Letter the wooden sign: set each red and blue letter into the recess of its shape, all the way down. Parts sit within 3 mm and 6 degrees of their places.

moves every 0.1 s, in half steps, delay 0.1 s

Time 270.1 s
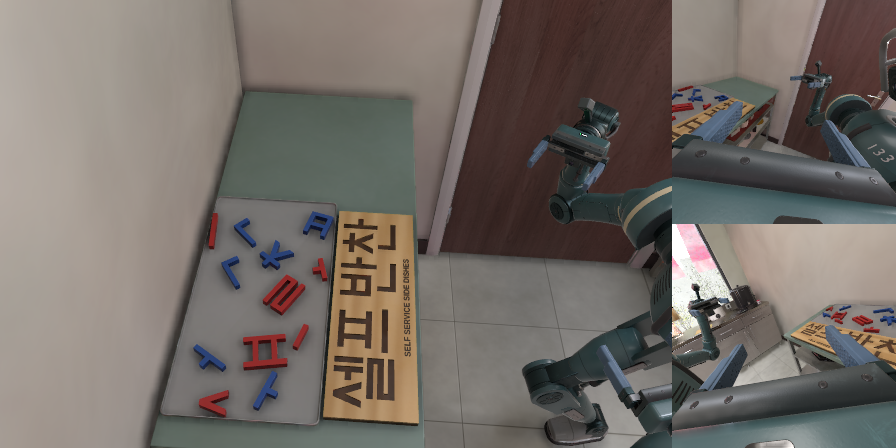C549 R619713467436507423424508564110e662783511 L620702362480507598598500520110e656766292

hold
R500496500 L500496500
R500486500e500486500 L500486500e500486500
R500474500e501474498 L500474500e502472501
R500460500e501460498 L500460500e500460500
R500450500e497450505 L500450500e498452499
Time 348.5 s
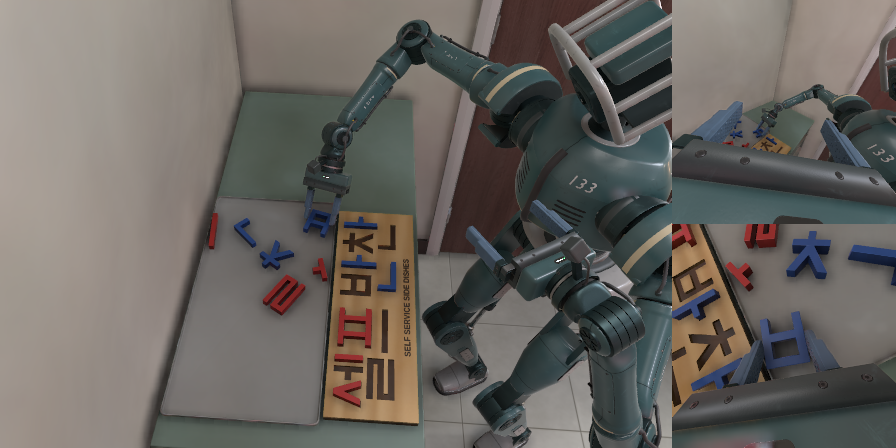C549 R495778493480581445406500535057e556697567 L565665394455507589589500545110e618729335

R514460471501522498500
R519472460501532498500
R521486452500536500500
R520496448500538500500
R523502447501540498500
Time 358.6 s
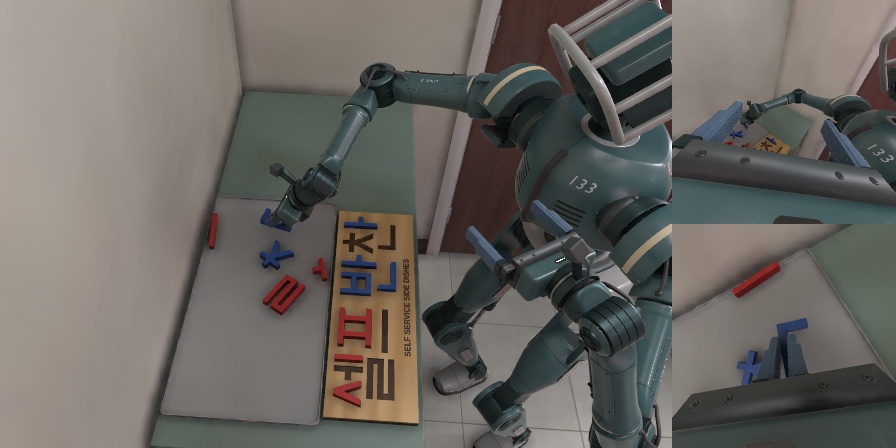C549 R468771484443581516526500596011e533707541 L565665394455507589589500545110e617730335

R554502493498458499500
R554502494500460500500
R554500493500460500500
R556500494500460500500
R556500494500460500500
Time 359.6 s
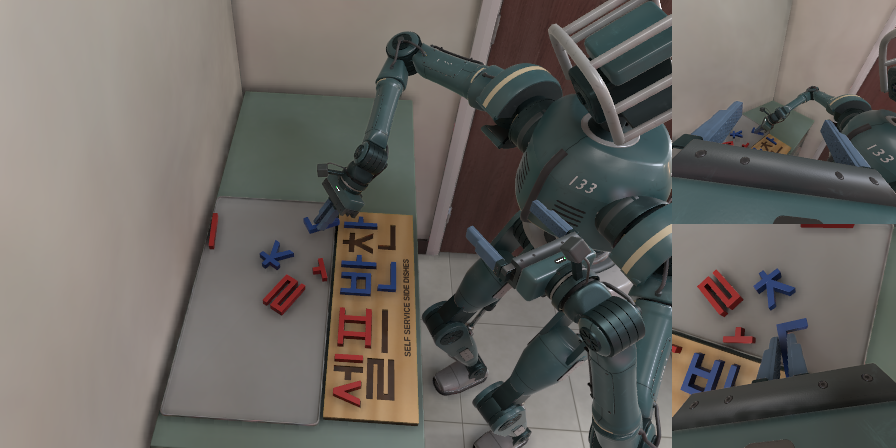C549 R498771480448581473454500589011e551701563 L565665394455507589589500545110e617730335

R558500494500460500500
R559500493500460500500
R561502493500460500500
R560502495500460500500
R560500495500458500500
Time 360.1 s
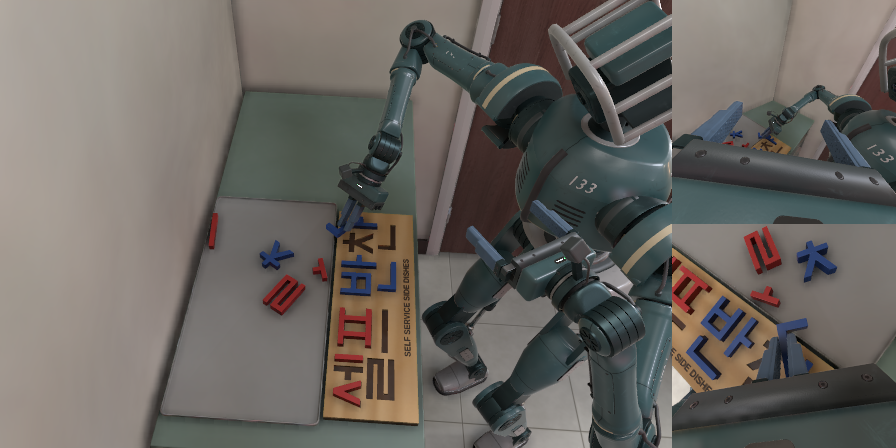C549 R515771479463581454422500563011e559698569 L565665394455507589589500545110e617730335

R559500497500458500500
R562502496500458500500
R562506496500460500500
R562510496500460500500
R559512497500460500500
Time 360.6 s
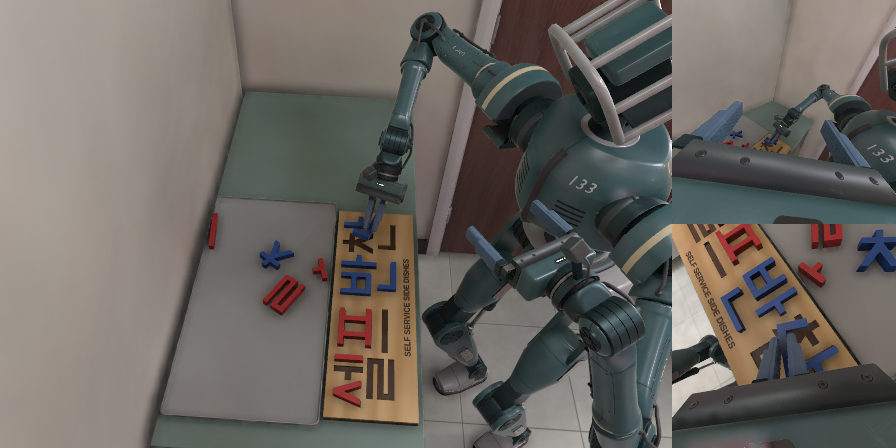C549 R531772478482581444405500531011e565695572 L565665394455507589589500545110e617730335

R552512498500462500500
R545512499500468500500
R529512499500480500500
R516508499500490500500
R507506499
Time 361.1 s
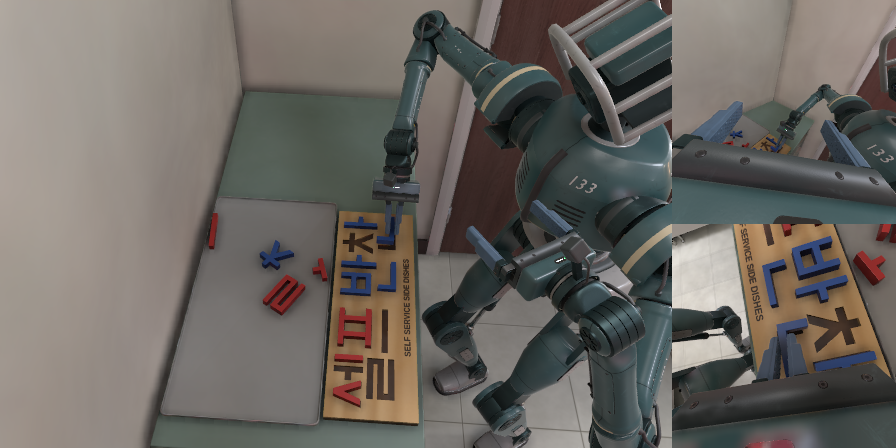C549 R540775478495581441400500508011e565695572 L565665394455507589589500545110e617730335

R502504501500498500500
hold
hold
hold
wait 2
R500504500
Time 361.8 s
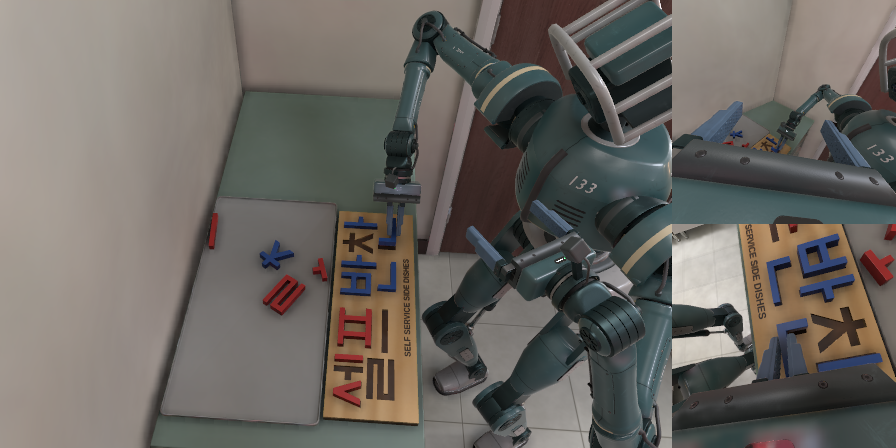C549 R541776478496581441400500507011e565695572 L565665394455507589589500545110e617730335

R502508501
R501510503
R501510503502500501500
R501512503
R500512500
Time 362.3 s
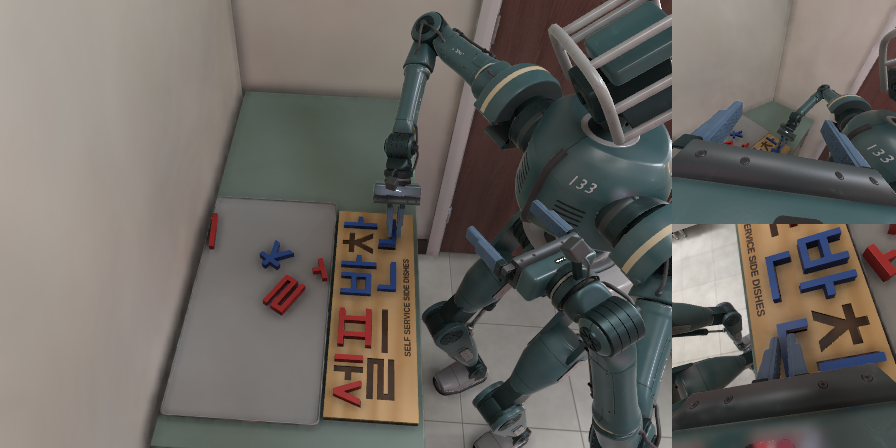C549 R541779478496581442400500507011e564696572 L565665394455507589589500545110e617730335

R500512500
R500512500
R500510500
R500508500
R500506500
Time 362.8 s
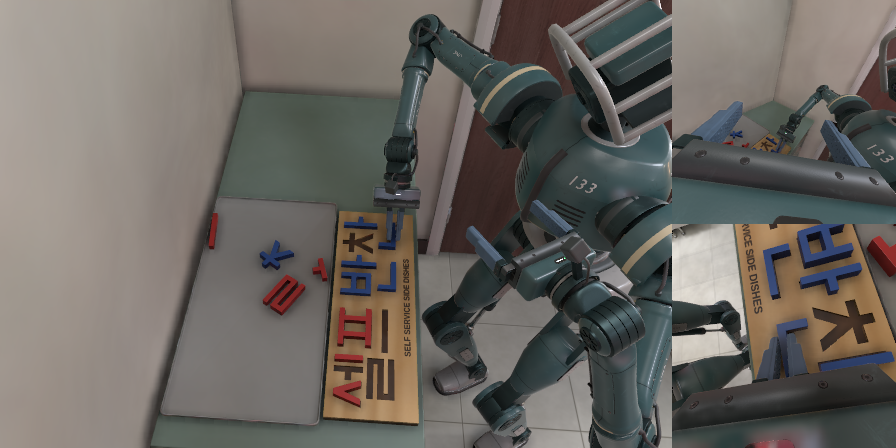C549 R541781478496581442400499507011e563697571 L565665394455507589589500545110e617729335

hold
R500504500500502500500
hold
hold
hold
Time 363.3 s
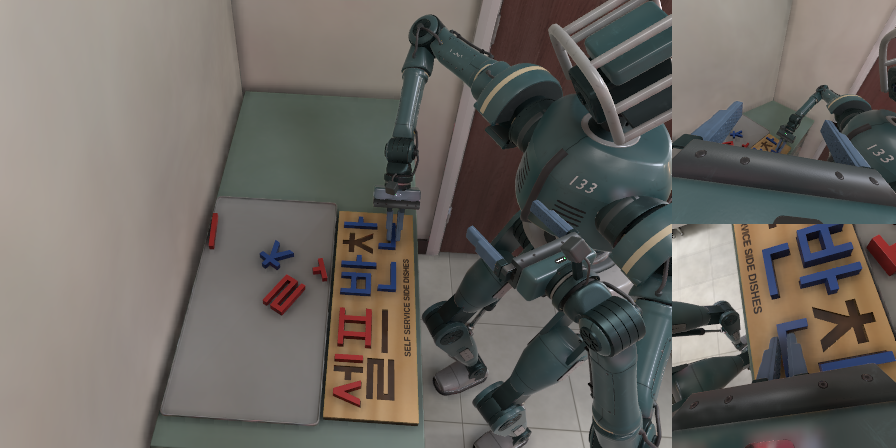C549 R541781478495581442400499508011e563697571 L565665394455507589589500545110e617730335

R500500500
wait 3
R500500500500500500510
R500500500500500500506
hold
hold
R500498500
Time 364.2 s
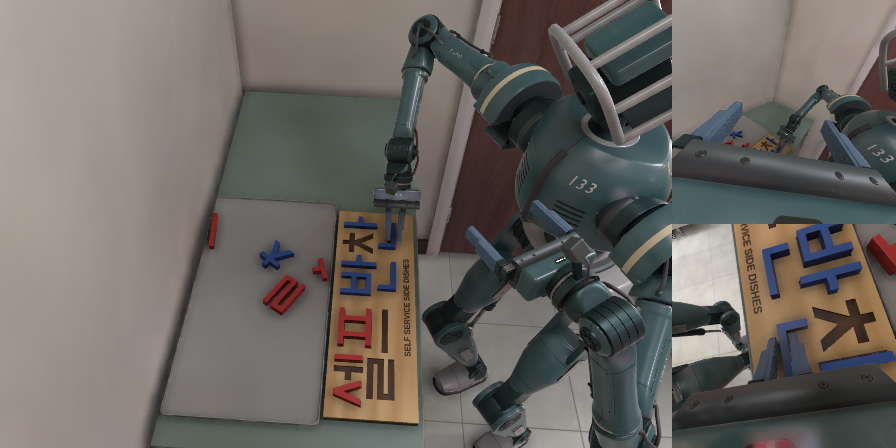C549 R541781478495581442400499508017e563697571 L565665394455507589589500545110e617730335

R500490500
R498480499
R494466499
R479458497500504500500
R449462491500512500500
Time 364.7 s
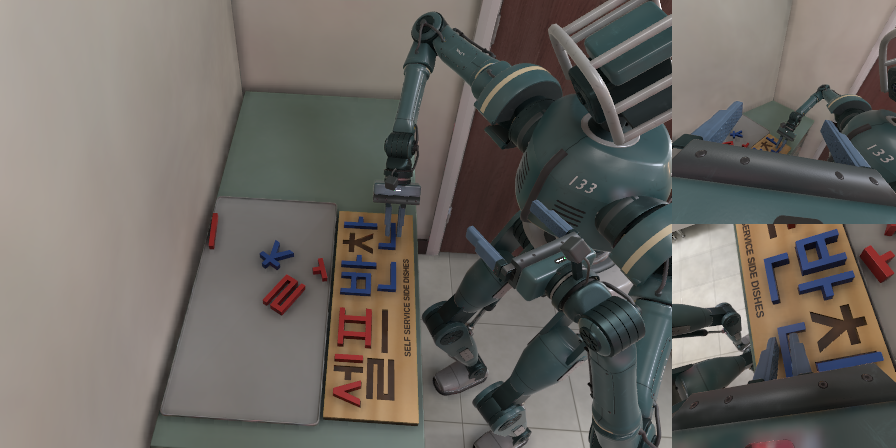C549 R539775478494581442400499509017e565695572 L565665394455507589589500545110e617730335

R421470485500520500540
R403484480500524500540
R395494479500524500540
R393498478500526500540
R392500480498526499535
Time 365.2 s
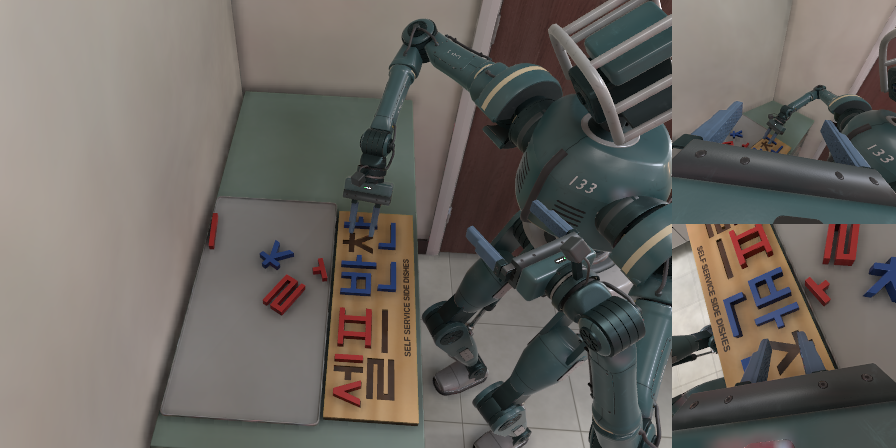C549 R515771473483581444404500529046e555700566 L565665394455507589589500545110e617730335

R392500480500526500500
R392500480500526500500e448512455
R392504480499528502500e451512454
R391510482499528502500
R393516482500526500500
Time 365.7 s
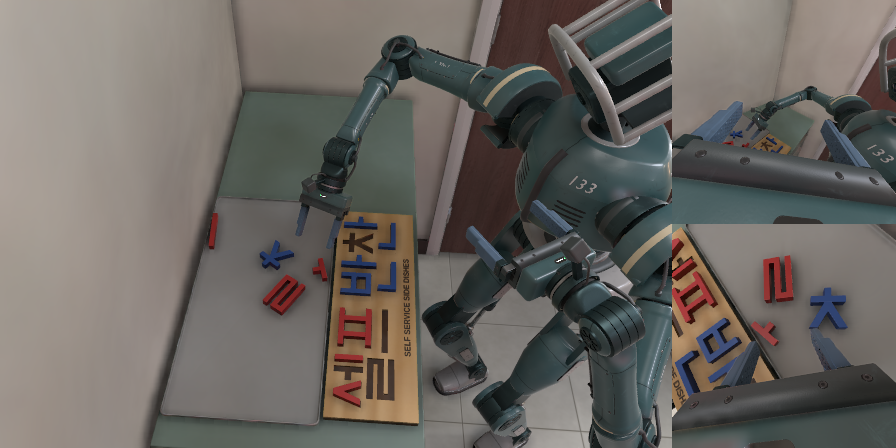C549 R484772467469581450415501553072e542704555 L565665394455507589589500545110e617730335

R398520482500526500500
R410522484499522502500
R426522487501518503500
R454516494502512501500
R478512496
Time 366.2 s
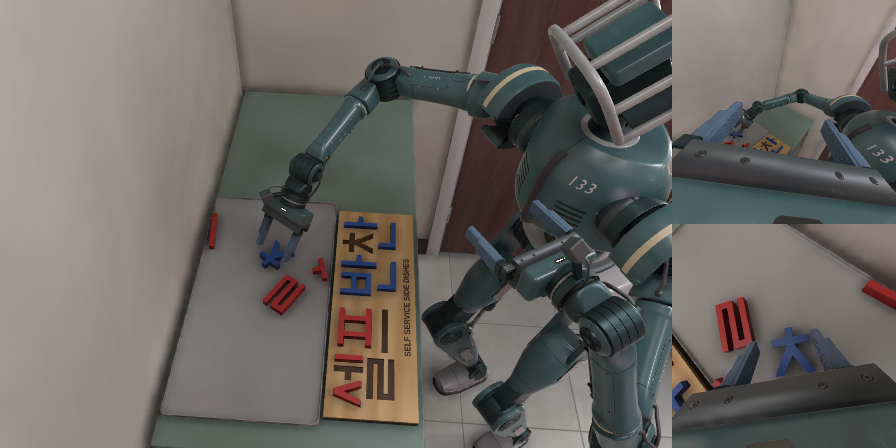C549 R465777464462581456424500566072e534709541 L565665394455507589589500545110e617730335

R492506498499502502500
R497502501
hold
hold
hold
R502506501
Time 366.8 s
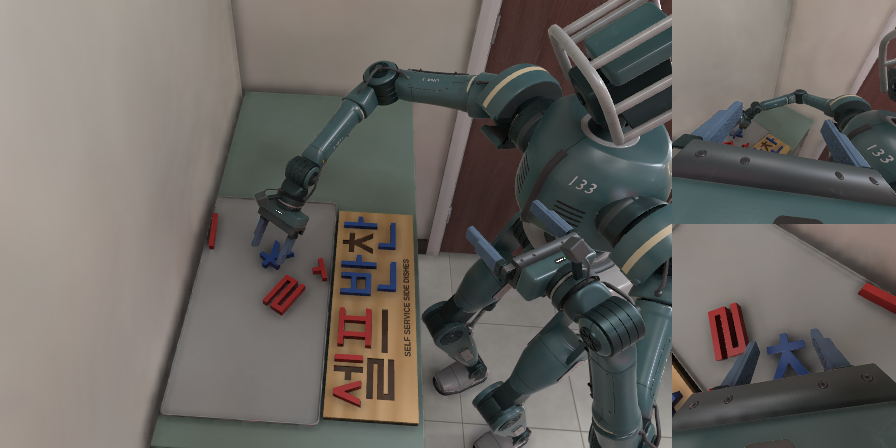C549 R464777463461581456425500566072e534710541 L565665394455507589589500545110e617730335

R503512499
R503516499
R503518499
R500518500
R500516500
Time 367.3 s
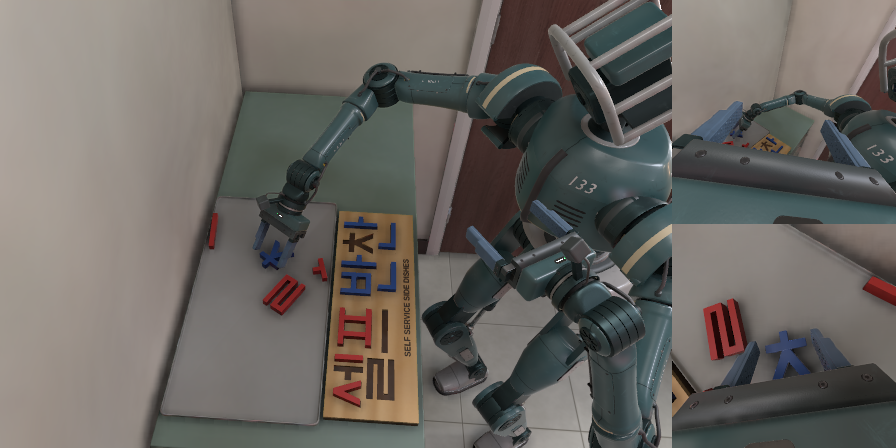C549 R465781463461581456425500566072e534711540 L565665394455507589589500545110e617730335

R500510500
R500506500
hold
R500502500
R500500500501500498460
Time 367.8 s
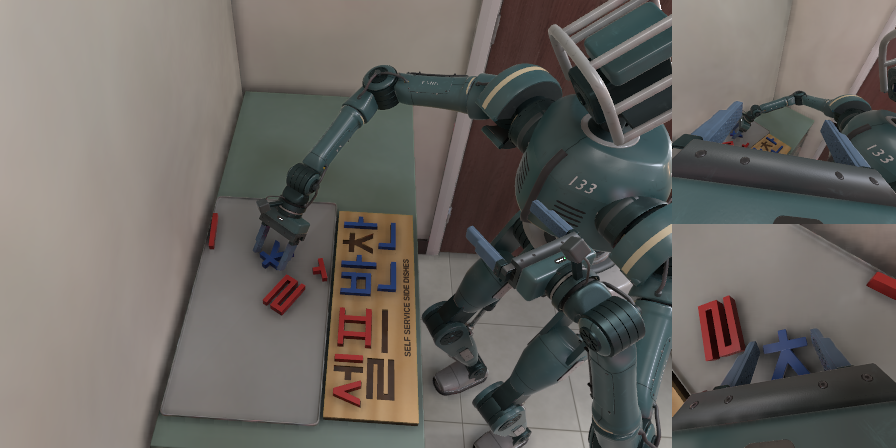C549 R465783463461581456425500566072e534712540 L565665394455507589589500545110e617730335

R500500500501500498460
R500500500500500500460
R500500500500500500460
R500500500500500500490
R500500500500502500490
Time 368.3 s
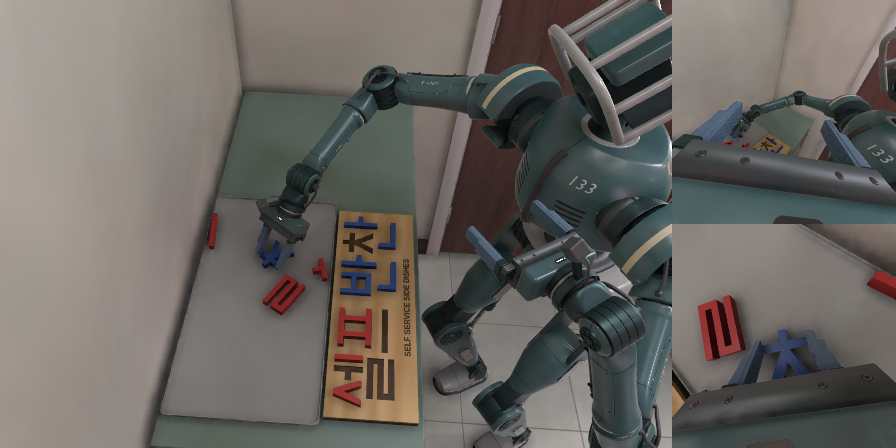C549 R465783463461581456425500566059e533712539 L565665394455507589589500545110e617730335

R500498500500502500490
R500490500
R500478500
R504464502
R511456505500504500500
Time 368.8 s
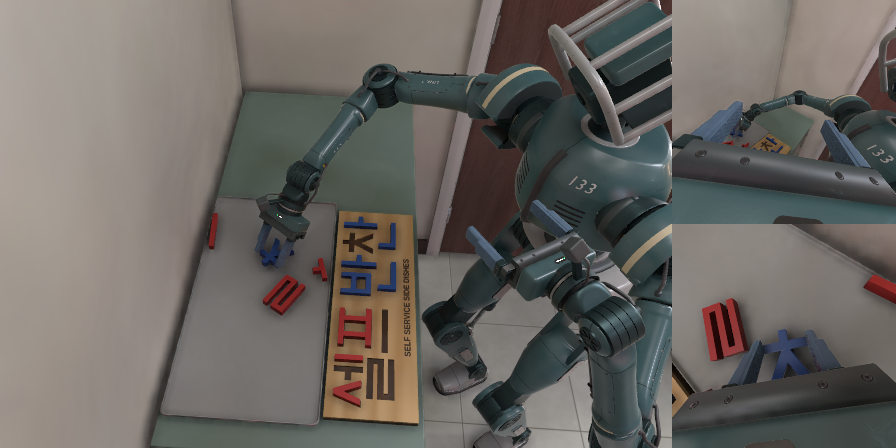C549 R465777464461581456426500567059e534710541 L565665394455507589589500545110e617730335

R528456507500514500500
R545464513500526500500
R560480518500532500500
R566494520501536498500e521494530
R568500519501536498500e517496524
